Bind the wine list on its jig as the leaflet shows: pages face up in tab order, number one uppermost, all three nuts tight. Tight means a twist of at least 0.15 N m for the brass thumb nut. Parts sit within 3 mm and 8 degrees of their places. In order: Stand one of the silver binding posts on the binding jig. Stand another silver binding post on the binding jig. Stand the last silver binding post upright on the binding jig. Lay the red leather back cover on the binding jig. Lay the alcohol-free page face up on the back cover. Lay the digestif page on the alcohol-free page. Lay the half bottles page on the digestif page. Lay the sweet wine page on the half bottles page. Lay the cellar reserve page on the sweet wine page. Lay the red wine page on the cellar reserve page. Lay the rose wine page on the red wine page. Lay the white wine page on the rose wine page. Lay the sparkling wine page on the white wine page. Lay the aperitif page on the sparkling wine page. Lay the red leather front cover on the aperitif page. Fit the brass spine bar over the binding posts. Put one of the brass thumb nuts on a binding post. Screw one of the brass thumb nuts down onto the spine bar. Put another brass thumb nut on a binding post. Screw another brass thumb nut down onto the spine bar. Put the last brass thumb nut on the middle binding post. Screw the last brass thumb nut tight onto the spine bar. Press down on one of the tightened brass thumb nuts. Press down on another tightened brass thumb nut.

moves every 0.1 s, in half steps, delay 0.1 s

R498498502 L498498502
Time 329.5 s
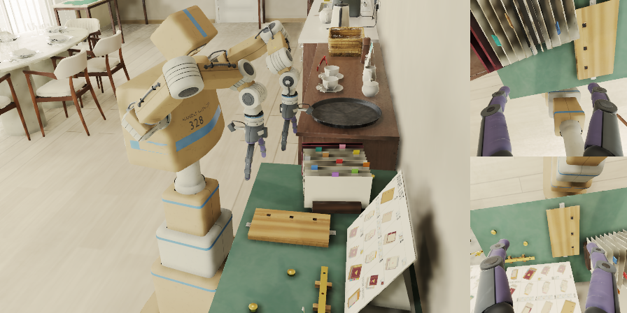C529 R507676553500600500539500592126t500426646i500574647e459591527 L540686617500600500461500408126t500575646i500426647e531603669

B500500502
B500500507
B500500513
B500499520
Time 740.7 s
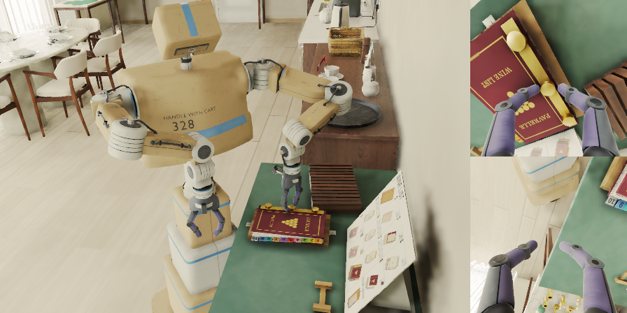C529 R465719523500600500600500507036t500473646i500526647e422624506 L538734576500600500558500582029t500523646i500478646e578640600

L498498502500386500500
L498498502500414500500
L498498502500456500500
hold
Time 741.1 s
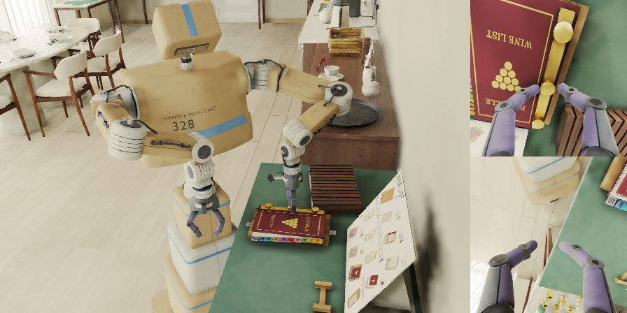C529 R465719523500600500600500507036t500473646i500526647e422624506 L538734576500600500491500600029t500523646i500478646e579641600

hold
L496496500t500495500i500505500
L496496498
Lt500495500
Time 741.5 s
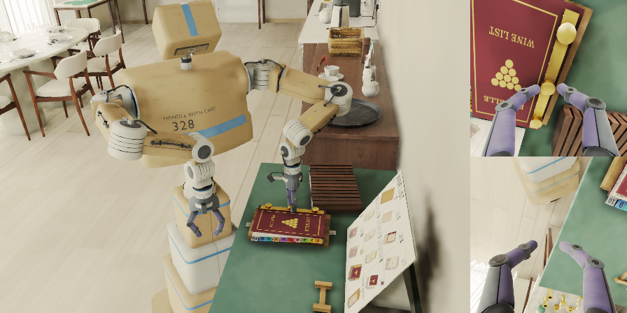C529 R465719523500600500600500507036t500473646i500526647e422624506 L538734576500600500489500599025t500521646i500479647e579642600

L496498500i500499500
Lt500490496i500514495
Lt500481492i500527488
Lt500475488i500537480
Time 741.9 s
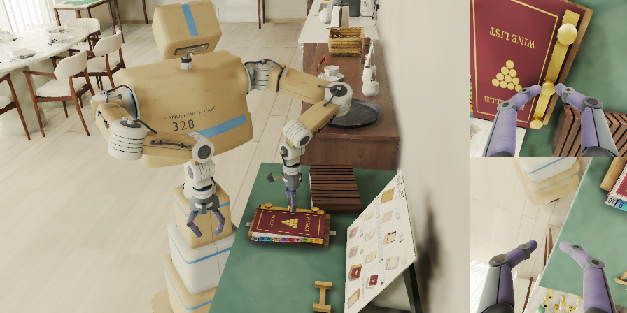C529 R465719523500600500600500507036t500473646i500526647e422624506 L538734576500600500489500599020t500518646i500481646e578642600

Lt500476488
Lt500475488
hold
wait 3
L498496500500508500500
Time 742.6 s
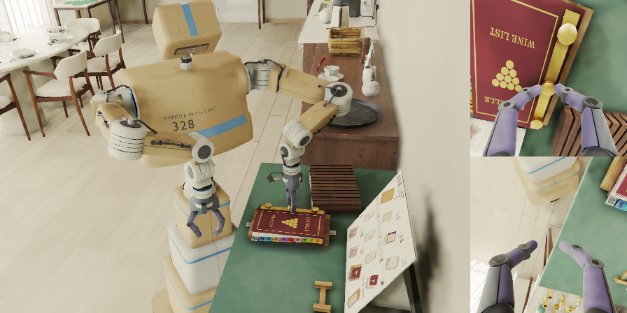C529 R465719523500600500600500507036t500473646i500526647e422624506 L538734576500600500490500599017t500517645i500483646e578642600

L498496500500546500500
L498496500500588500500e500488494
L496496500500608500500
L496496500500612498500
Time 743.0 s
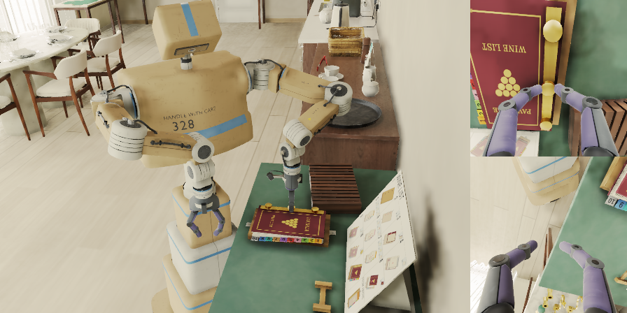C529 R465719523500600500600500507036t500473646i500526647e422624506 L538734576500600500522500598017t500517645i500483646e578641600

L496496500498612500500
L496496502500614500500e500488494
L496496502500616500500
L496496500500614500500
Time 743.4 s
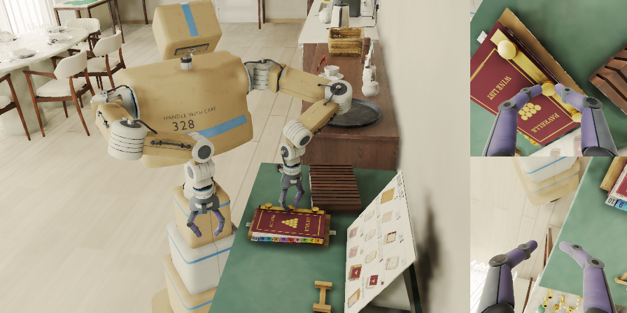C529 R466719523500600500600500507036t500473646i500526647e422624506 L538734576500600500587500550017t500517645i500483646e578639599

L496496500500612500500
L496496500498612500500e495488492
L496496502498616500500
L496496502500614498500
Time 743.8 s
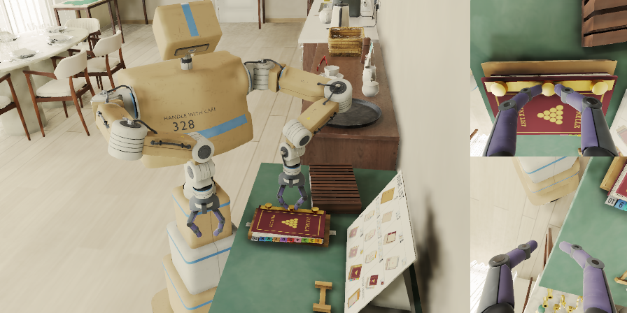C529 R466719523500600500600500507036t500473646i500526647e422624506 L538734576500600500595500469017t500517645i500483646e578637598

L496496502500614498500
L496496502500614500500
L496496502500612500500e500486494
L496496502500610500500
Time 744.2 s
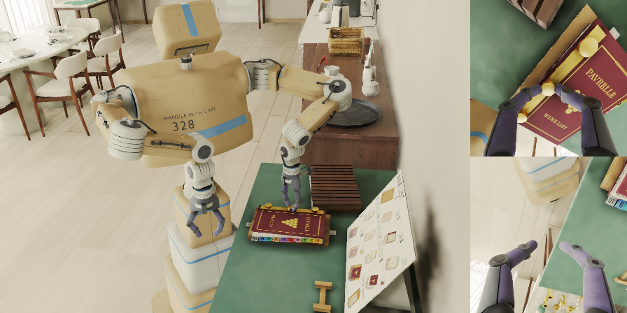C529 R465719523500600500600500507036t500473646i500526647e422624506 L538734576500600500540500408017t500517645i500483646e577636597

L496494502500612500500
L496496502500612500500
L496496502500614500500e495484490
L496494502500614500500
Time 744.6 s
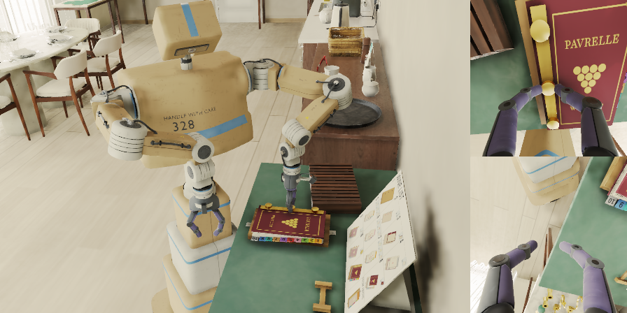C529 R466719523500600500600500507036t500473646i500526647e422624506 L538734576500600500460500408017t500517645i500483646e577633595

L496496502498614500500
L498496502498612500500e500504504
L498494502500614500500
L498496502500614500500
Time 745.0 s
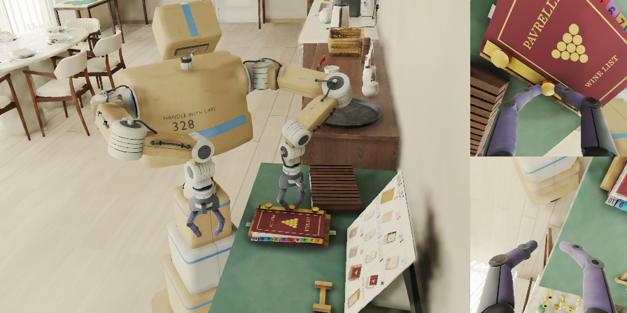C529 R465719523500600500600500507036t500473646i500526647e422624506 L538734576500600500406500467017t500516645i500483646e576632594

L498496500498614500500
L498496500498608500500
L498496500500568498500
hold
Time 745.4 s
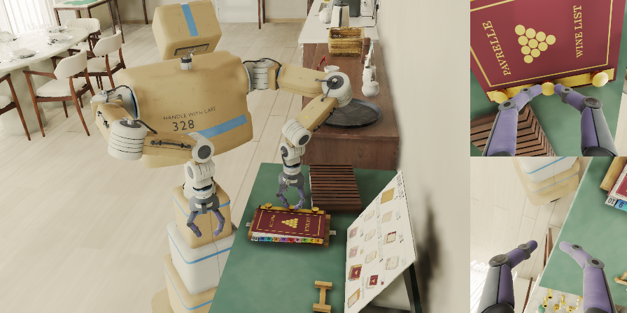C529 R465719523500600500600500507036t500473646i500526647e422624506 L538734576500600500411500546017t500516645i500483646e576631594

L496496500500506500500
hold
hold
Lt500482492i500528487
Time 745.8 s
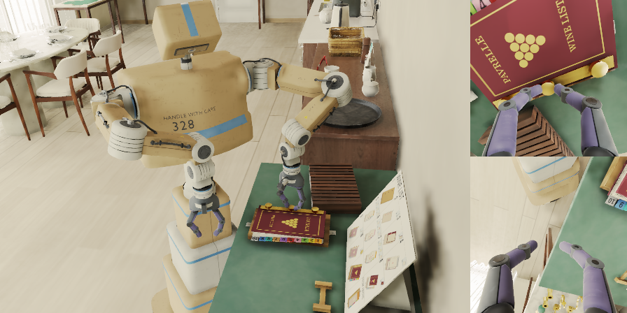C529 R465719523500600500600500507036t500473646i500526647e422624506 L538734576500600500417500555017t500516645i500483646e576631594

L496494500t500494498i500510497
Lt500501500i500499500
Lt500503500i500497500
Lt500504500i500496500
L498496500
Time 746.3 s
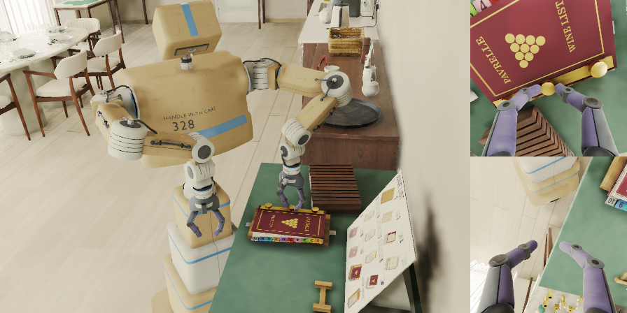C529 R465719523500600500600500507036t500473646i500526647e422624506 L538734576500600500417500556022t500519646i500480647e576630594

hold
Lt500502500
L498498502500494500500
L498498502500458500500
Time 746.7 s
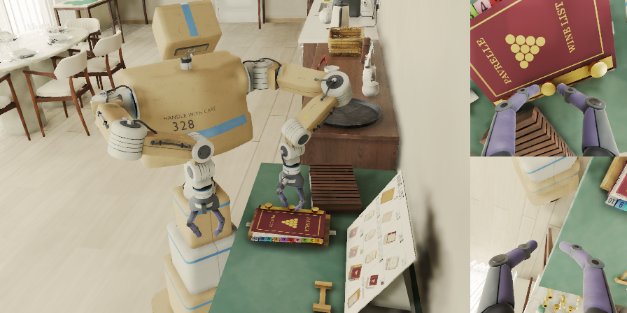C529 R465719523500600500600500507036t500473646i500526647e422624506 L538734576500600500417500556028t500522646i500477647e576630594

L498498502500422500500t500501500
L498498502500404500500
L498496502500400500500
L498496500500400500500
